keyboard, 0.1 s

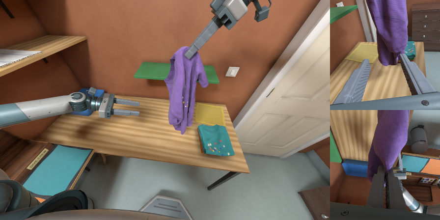R 86 142 416, -58 81 9, -16 0 -99, 4. L -147 414 410, 94 31 15, 16 0 -99, 60. Base. Head 9 46. Camera 777, 0 72 69, 100 0 0

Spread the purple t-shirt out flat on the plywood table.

-
